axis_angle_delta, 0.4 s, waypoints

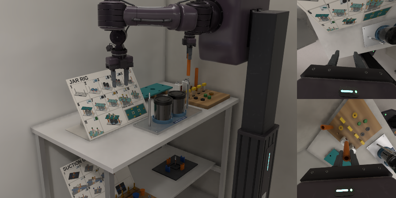R 532 -433 234, 1 -1 -100, -77 64 -1, 21. L 425 267 243, 0 0 -100, -34 -94 0, 46. Base. Camera -566 1230 653, 61 -72 -33, -76 -65 0

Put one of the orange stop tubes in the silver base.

right position: -3.5 13.7 3.7; rotation: 0.20 0.28 0.94 2.1; gripper: 0.7
left position: 0.0 0.0 0.0
base: 0.0 0.0 0.0
